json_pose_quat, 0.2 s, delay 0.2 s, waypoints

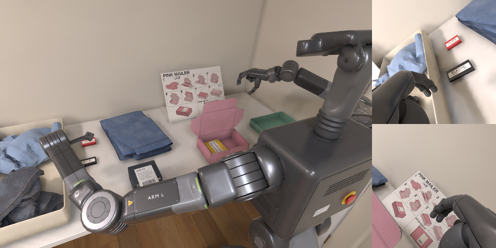R 560 -209 315, 38 18 -91, 82 38 42, 60, tips 15 9 124, 24 84 125, 7 84 125, -10 40 66, -21 39 60. L 494 637 137, 0 0 -100, -99 -17 0, 67, tips 15 -6 125, 24 -88 125, 6 -89 125, -10 -40 66, -21 -39 60. Base. Camera -253 503 791, 74 -36 -57, -41 -91 5
{"right": {"position": [0.560, -0.209, 0.315], "rotation": [0.117, 0.524, 0.824, 0.182], "gripper": 0.060, "thumb": [0.015, 0.009, 0.124], "index": [0.024, 0.084, 0.125], "middle": [0.007, 0.084, 0.125], "ring": [-0.010, 0.040, 0.066], "little": [-0.021, 0.039, 0.060]}, "left": {"position": [0.494, 0.637, 0.137], "rotation": [0.001, -0.765, 0.644, 0.002], "gripper": 0.067, "thumb": [0.015, -0.006, 0.125], "index": [0.024, -0.088, 0.125], "middle": [0.006, -0.089, 0.125], "ring": [-0.010, -0.040, 0.066], "little": [-0.021, -0.039, 0.060]}, "base": [0.000, 0.000, 0.000]}

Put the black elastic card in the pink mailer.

{"right": {"position": [0.558, -0.211, 0.314], "rotation": [0.114, 0.521, 0.826, 0.182], "thumb": [0.015, 0.010, 0.124], "middle": [0.006, 0.084, 0.125]}, "left": {"position": [0.493, 0.637, 0.138], "rotation": [0.000, -0.765, 0.644, 0.001], "gripper": 0.066, "middle": [0.006, -0.088, 0.126], "little": [-0.021, -0.039, 0.059]}, "base": [0.002, 0.002, -0.008]}
